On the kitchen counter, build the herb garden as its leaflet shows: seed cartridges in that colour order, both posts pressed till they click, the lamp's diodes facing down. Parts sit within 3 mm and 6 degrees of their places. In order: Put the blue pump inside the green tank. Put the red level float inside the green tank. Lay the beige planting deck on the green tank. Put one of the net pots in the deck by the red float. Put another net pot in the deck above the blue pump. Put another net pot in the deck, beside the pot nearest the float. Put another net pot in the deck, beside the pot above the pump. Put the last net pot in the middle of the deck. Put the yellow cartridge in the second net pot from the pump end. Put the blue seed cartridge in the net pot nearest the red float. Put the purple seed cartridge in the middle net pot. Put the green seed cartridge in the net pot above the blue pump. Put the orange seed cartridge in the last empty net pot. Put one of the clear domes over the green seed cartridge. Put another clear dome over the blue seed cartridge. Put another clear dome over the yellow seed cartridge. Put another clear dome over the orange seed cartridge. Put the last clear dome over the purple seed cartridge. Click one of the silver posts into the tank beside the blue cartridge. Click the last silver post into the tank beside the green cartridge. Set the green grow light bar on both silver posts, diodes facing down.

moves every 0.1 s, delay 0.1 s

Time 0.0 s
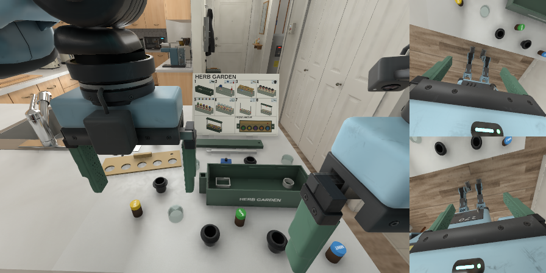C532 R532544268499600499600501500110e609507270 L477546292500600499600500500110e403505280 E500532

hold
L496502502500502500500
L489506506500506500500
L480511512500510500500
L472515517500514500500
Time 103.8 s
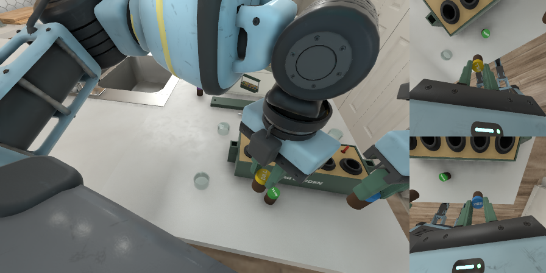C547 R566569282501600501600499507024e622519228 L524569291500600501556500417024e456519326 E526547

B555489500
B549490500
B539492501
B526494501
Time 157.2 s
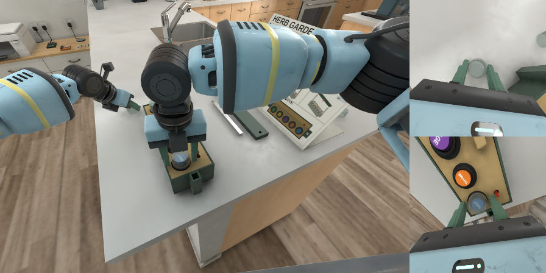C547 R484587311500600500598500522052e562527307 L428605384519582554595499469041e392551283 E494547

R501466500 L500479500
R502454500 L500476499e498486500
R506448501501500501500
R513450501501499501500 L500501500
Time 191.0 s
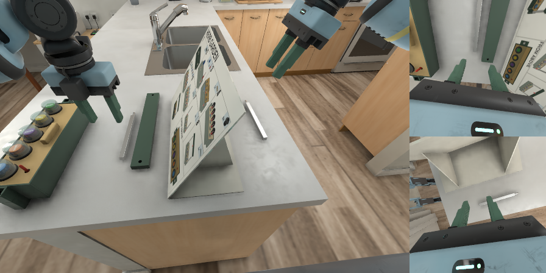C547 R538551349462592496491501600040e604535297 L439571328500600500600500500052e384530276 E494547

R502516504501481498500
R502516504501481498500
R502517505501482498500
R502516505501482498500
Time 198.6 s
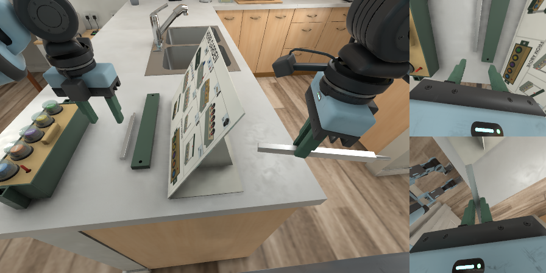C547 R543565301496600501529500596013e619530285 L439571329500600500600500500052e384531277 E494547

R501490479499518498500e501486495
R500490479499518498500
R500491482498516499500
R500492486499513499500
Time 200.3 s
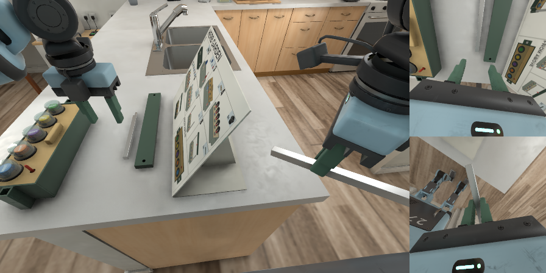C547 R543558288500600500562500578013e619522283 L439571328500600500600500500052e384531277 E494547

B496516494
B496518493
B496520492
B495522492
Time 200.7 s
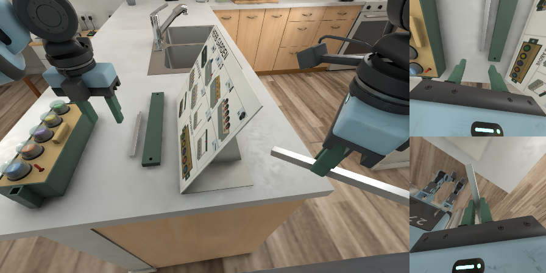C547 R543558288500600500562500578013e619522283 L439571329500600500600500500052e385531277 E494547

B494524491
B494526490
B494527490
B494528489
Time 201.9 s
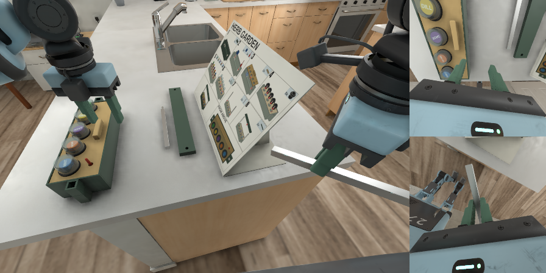C547 R543558288500600500562500578013e620522284 L439571329500600500600500500052e385531277 E494547

B491538485
B491539485
B492540485
B492540485
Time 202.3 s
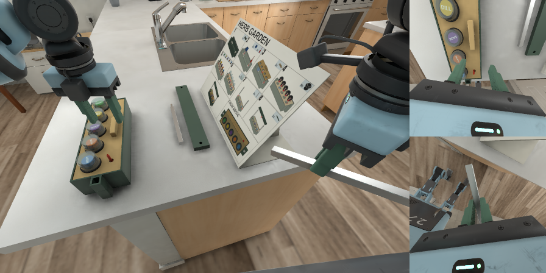C547 R543558288500600500562500578013e620522284 L439571329500600500600500500052e386531277 E494547

B491540485
B491540485
B491540485
B491540484
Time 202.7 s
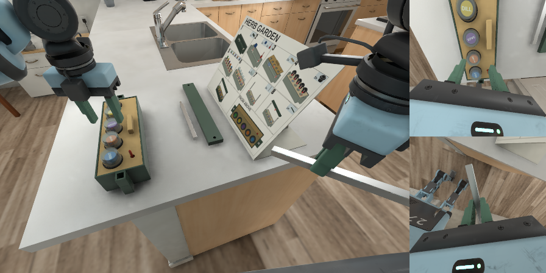C547 R543558288500600500562500578013e620522284 L439571329500600500600500500052e386531277 E494547

B491540484
B491540485
B491540486
B491539486
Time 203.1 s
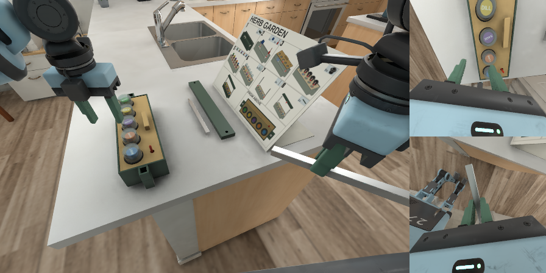C547 R543558288500600500562500578013e620522284 L439571328500600500600500500052e386531277 E494547

B492538485
B492537485
B492536486
B492536487
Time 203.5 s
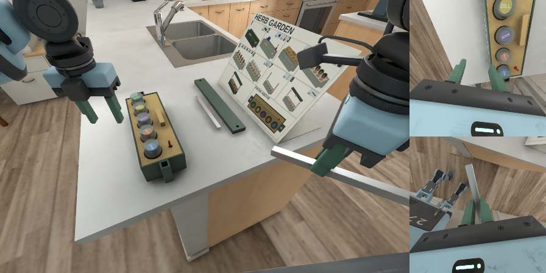C547 R543558288500600500562500578013e620522283 L439571328500600500600500500052e386531277 E494547

B492535487
B492533487
B493532488
B493531488
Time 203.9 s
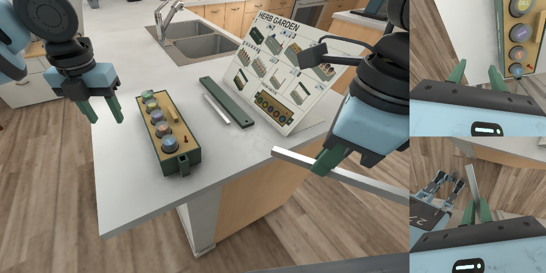C547 R543558288500600500562500578013e620522283 L439571329500600500600500500052e386531277 E494547

B494530489
B494528490
B494526490
B494524490
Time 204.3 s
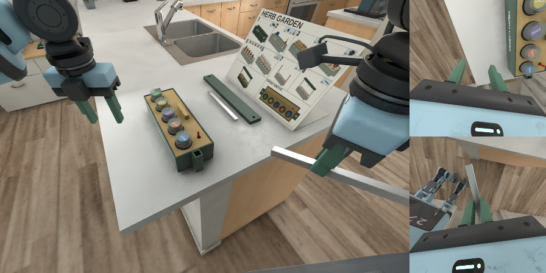C547 R543558288500600500562500578013e620522283 L439571329500600500600500500052e385531277 E494547

B495523491
B495521492
B495520493
B496518494
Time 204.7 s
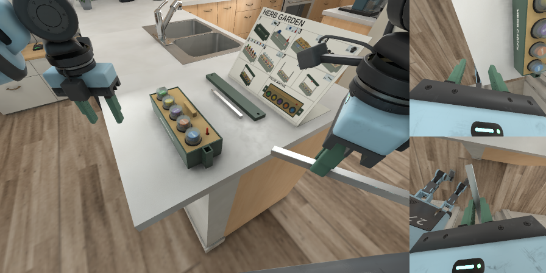C547 R543558288500600500562500578013e620522283 L439571328500600500600500500052e385531277 E494547

B497516494
B497513495
B497511495
B498509496
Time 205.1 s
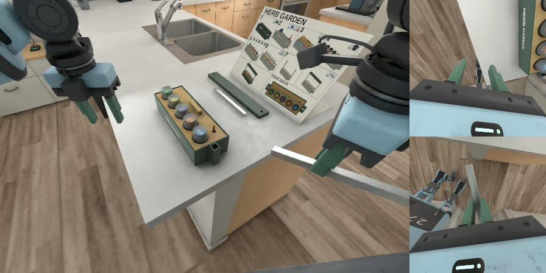C547 R543558288500600500562500578013e619522282 L439571328500600500600500500052e385531277 E494547

B498508497
B499506498
hold
hold
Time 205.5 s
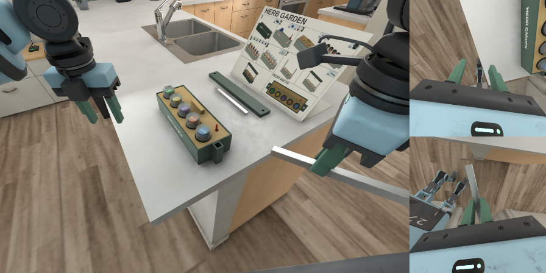C547 R543558288500600500562500578013e619522282 L439571329500600500600500500052e384531277 E494547

hold
hold
hold
hold
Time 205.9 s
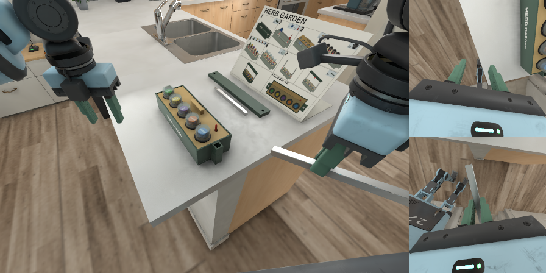C547 R543558288500600500562500578013e619522282 L439571328500600500600500500052e384531277 E494547

B501501499
B502503496
B503506492
B505510487
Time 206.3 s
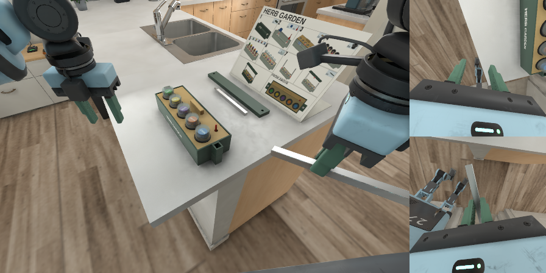C547 R543558288500600500562500578013e619522283 L439571329500600500600500500052e384531276 E494547

B507514483
B509517480
B511519476
B512522472
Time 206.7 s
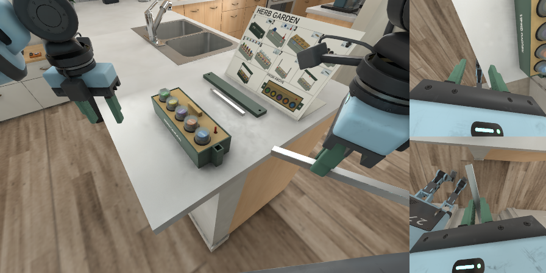C547 R543558288500600500562500578013e619522283 L439571329500600500600500500052e384531275 E494547

B513524469
B515527466
B516529464
B518531461
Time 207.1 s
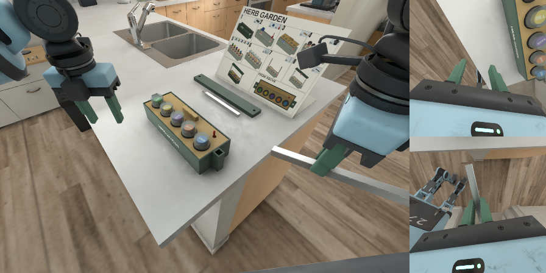C547 R543558288500600500562500578013e619522283 L439571329500600500600500500052e385531275 E494547

B519533458
B519535456
B520536455
B521536454
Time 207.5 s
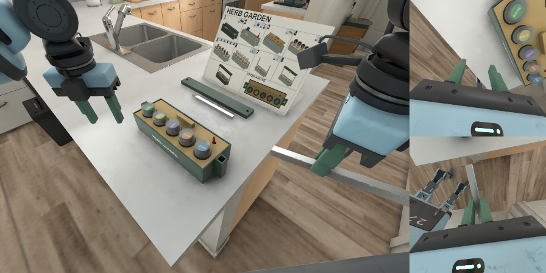C547 R543558288500600500562500578013e620522283 L439571328500600500600500500052e385531274 E494547

B522537453
B522538452
B522538452
B521537452
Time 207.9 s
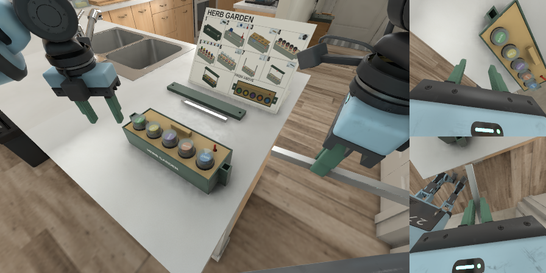C547 R543558288500600500562500578013e620522283 L439571328500600500600500500052e385531274 E494547

B521537452
B521537453
B521536455
B520534456
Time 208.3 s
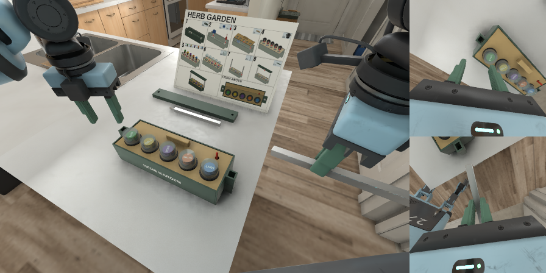C547 R543558288500600500562500578013e620522283 L439571329500600500600500500052e385531274 E494547

B518533458
B517531460
B516529463
B515527466
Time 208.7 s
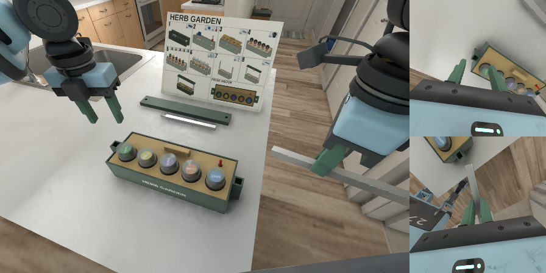C547 R543558288500600500562500578013e620522283 L439571329500600500600500500052e385531274 E494547

B514525469
B513523472
B511520475
B509517479
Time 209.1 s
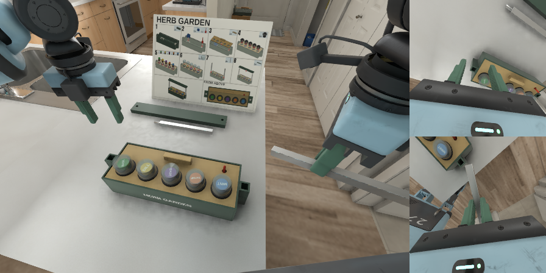C547 R543558288500600500562500578013e619522283 L439571328500600500600500500052e385531275 E494547

B507514483
B505510487
B504507491
B502504495
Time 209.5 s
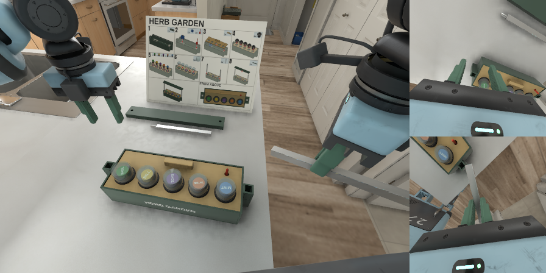C547 R543558288500600500562500578013e619522282 L439571329500600500600500500052e385531276 E494547

hold
hold
R500501500498502498500 L504499495501503500476
R498502501496505495500 L507499491502507500500
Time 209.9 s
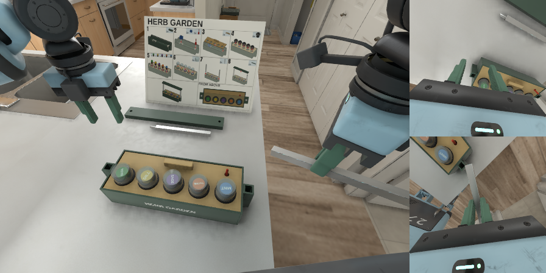C547 R543558288500600500563500578013e619522282 L439571328500600500600500500052e384531277 E494547

R496503501493508492500 L510499486503512500500
R494503501491511490500 L514498482504516500500
R494504501489512490500 L516497480505517499500
R495504501489511491500e482491510 L517497479505517499500
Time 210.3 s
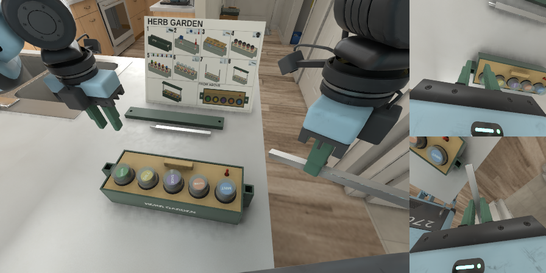C547 R541560289512598488573500569013e612520287 L444570322501600505598500480028e383531275 E494547

R494503501489511491500e484487507 L517498479504517499500
R494502501488512492500e484493508 L517497479504517498500
R493503501488512492500 L517498479503517498500
R493504501487511492500 L517498479503517498500
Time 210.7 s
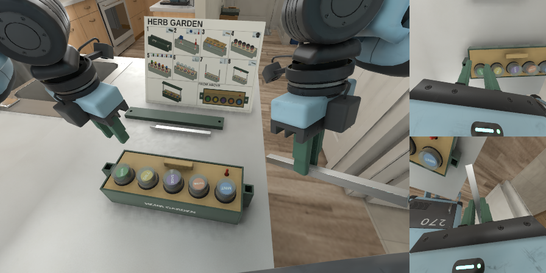C547 R539561289521592468584500554013e605517292 L452569312505599512590500456028e381531274 E494547

R493503501487511493500 L518497479504517497500
R493502500487512494500 L518497479504517497500
R493502500487512495500 L518497478503518497500e500499500
R492502501486511495500 L518498478503518497500e501497500
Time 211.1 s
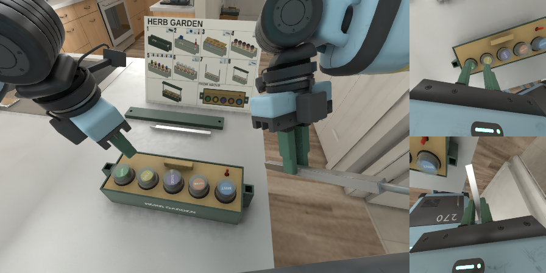C547 R536562289523581447592500539013e599519296 L460568303513598515575500434028e381531274 E494547

R491502501486511495500 L518497479503517496500
R491501501486512496500 L517497479502517496500
R491502501485512497500 L517498478502517496500
R491502501486512498500 L518497477502517496500
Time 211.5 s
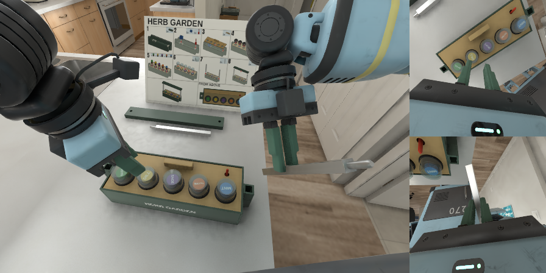C547 R532563290516566427598500522013e595524299 L467566294522596514555500416028e381531274 E494547

R491502502486512498500 L518497477502517496500
R491501502485511498500 L517497479502516496500
R490501502485511499500 L514498483501513497500
R490501503485512500500 L509499488500510497500
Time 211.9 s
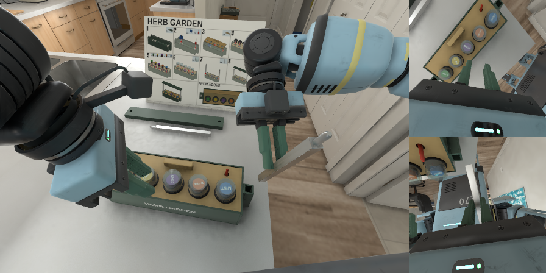C547 R528564290504548412600500504013e594530301 L475565284531595511533501406028e383532276 E494547

R490502503485512501500 L505500494
R490503503486511501500 L501500498
R492506503489509501500e505522499
R495509502493507501500e503523500
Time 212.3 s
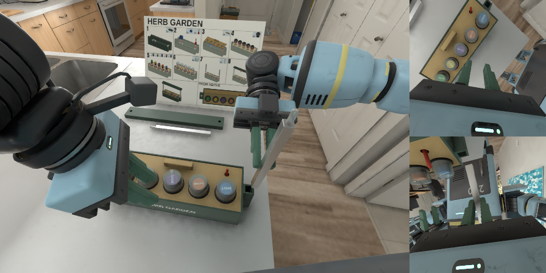C547 R523565292488529405599500487013e594537302 L477565282533594509527500404028e384533277 E494547

R498507500496503501500
hold
hold
hold
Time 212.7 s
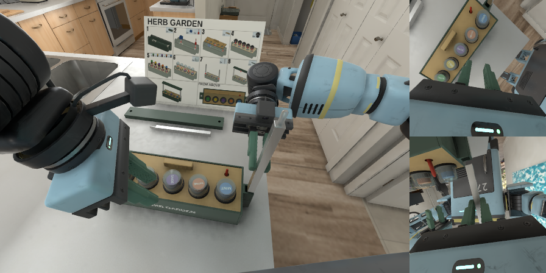C547 R522567292483523404599500483013e596543301 L477565282533594509527500404028e384533277 E494547

hold
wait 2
L500500500500500500540
L500500499500500500540
L501500499500500500540
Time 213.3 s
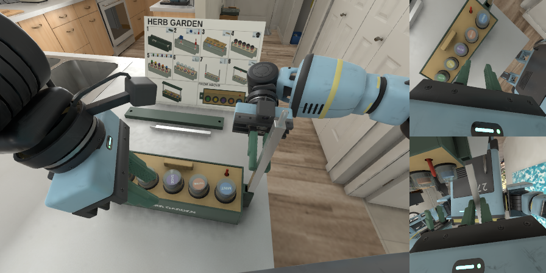C547 R522567292484524404599500483013e596543301 L477565282533594509527500404039e384533277 E494547

L501500500500500500540
L500500500500500500529
hold
hold
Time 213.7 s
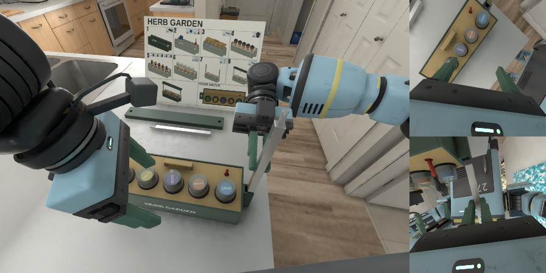C547 R522567292484524404599500483013e596543301 L477565282533594509527500404090e384533277 E494547

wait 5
R499501502
R499503503500500499500
R499504503
R499504503499501499500
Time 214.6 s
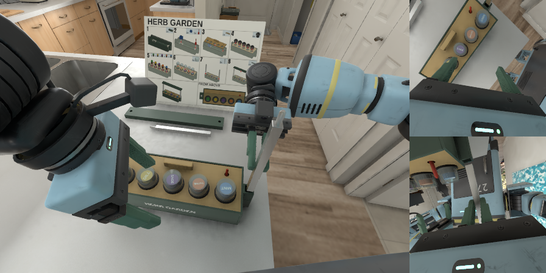C547 R522568293484524404599499483013e595543302 L477565282533594509527500404090e384533277 E494547

R499504502
R499505500
R500505500
R500505500
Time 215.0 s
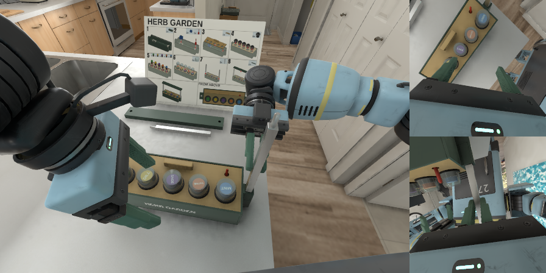C547 R522570293483523404598499482013e594545302 L477565282533594509527500404090e384533277 E494547

R500504500
hold
hold
hold
R500505500
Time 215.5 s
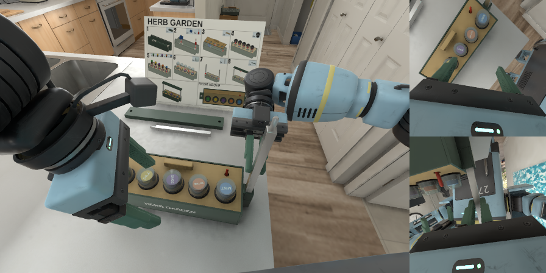C547 R522571293483523404598499482013e594545302 L477565282533594509527500404090e384533277 E494547

R500511500
R500513500
R500512500
R500511500
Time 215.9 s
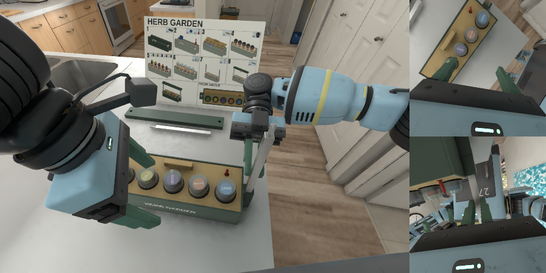C547 R522575293483523404598499482013e594547302 L477565282533594509527500404090e384533277 E494547

R500510500
R500511499
R499513498 L500500501
hold
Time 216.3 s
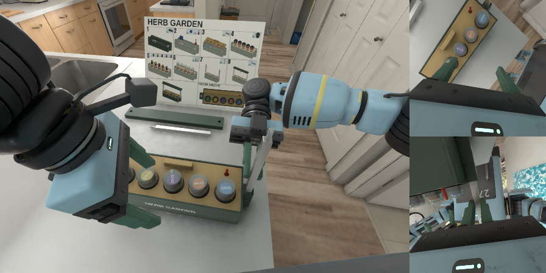C547 R522578294483522404598499482013e593549302 L477565282533594509527500404090e384533278 E494547

hold
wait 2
R499506499
R500503500
R500501500
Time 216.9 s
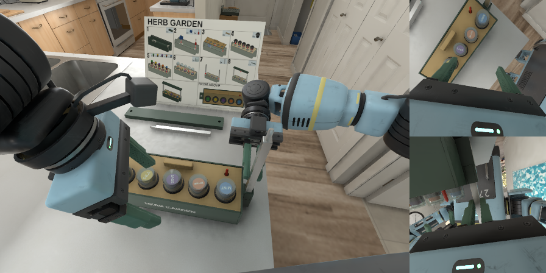C547 R522578294483521404598499483013e593550302 L477565282533594509527500404090e384533277 E494547

R500499500
hold
hold
hold
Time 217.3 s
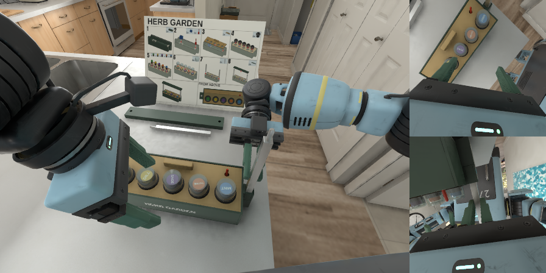C547 R522578293483522404598499482013e594549302 L477565282533594509527500404090e384533277 E494547

R499499500501500500521 L500500500500500500460
L500500500500500500460
L500501500500500500460
L500501500500500500460
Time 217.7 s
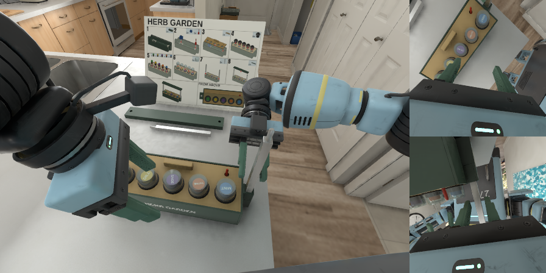C547 R522578293483523404598499482034e594549302 L477565282533594509527500404067e384533277 E494547

L500500500500500500468
hold
hold
hold
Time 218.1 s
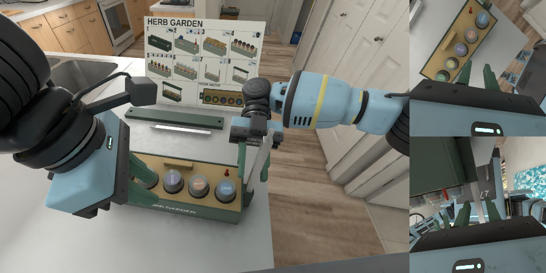C547 R521578293483523404598499482034e594549302 L477565282533594509527500404028e384533277 E494547

R501500503501501499500 L500501502500498501500
R501498507504504499500 L501502505500495502500
R502496511507508498500e509487497 L501504510499490503500
R503495516510511497500e513482495 L501506514498486505500
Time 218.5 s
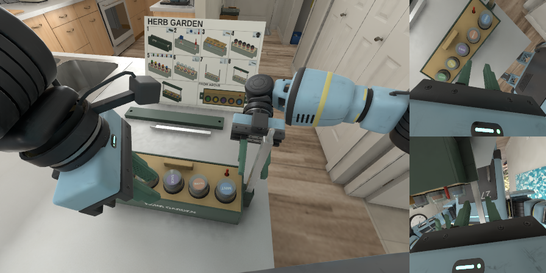C547 R522577295479527406598499478034e595548302 L477565283531595511532500405028e385532278 E494547

R503494520512513496500 L501506516497483506500
R504494521512513495500 L501506517497482506500
R504494518511512495500 L501506517497482505500
R502495514508509496500 L501506517496482505500
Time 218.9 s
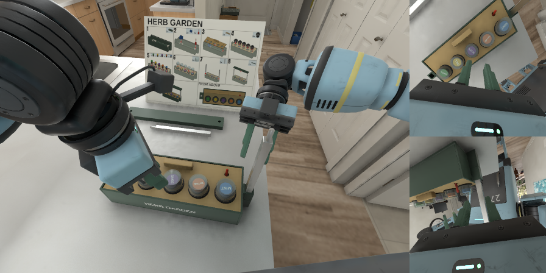C547 R523575304465545417592498460034e600541299 L477568290519597513555500417028e391529281 E494547

R501497509505505498500 L501506516496482505500e513494507
R501499504502502499500 L501506516496482504500e513494506
L501506516496483504500e513496506
L501506516495483504500e513497506
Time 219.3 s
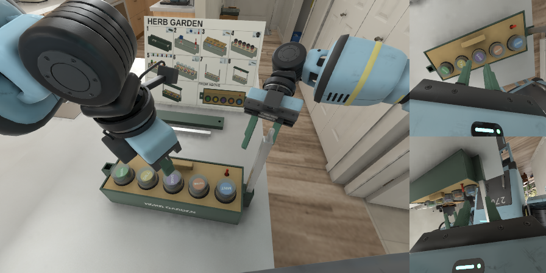C547 R524573307461551423589497454034e603538297 L478571298509599510576500435028e396527284 E494547

L501506515495482503500
L501507515495482503500
L502506515495483503500
L502505515494483502500
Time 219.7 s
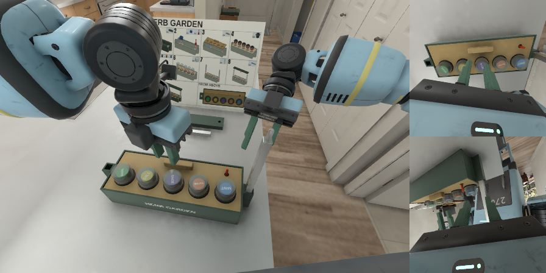C547 R524574307461551423589497454034e603538297 L478574305502600504590500457028e402527287 E494547

L502506515494482502500
L502506515494482502500
L503506514494483501500
L503506515494483501500
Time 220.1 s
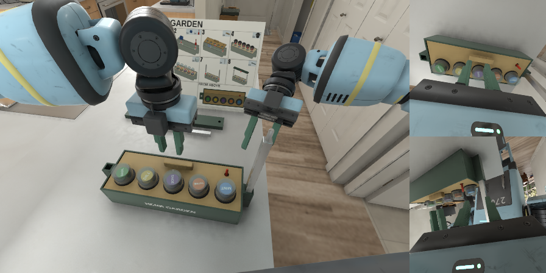C547 R524574307461551423589497454034e603538297 L479576311499600494599500483028e407528290 E494547

L503506515494482500500
L503506515494482500500
L503506515494483499500
L504505515494483499500e508502503
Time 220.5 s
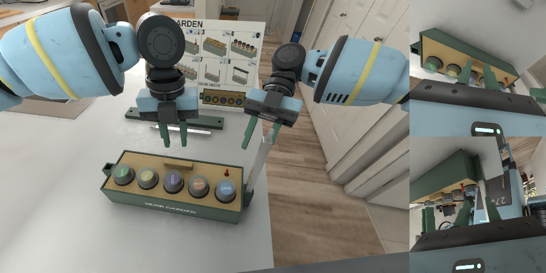C547 R524574307461551423589497454034e603538297 L481579318501599485600500510028e411531291 E494547

L504505515494482499500
L504505515494482498500
L504506515495482497500
L504506515495483497500
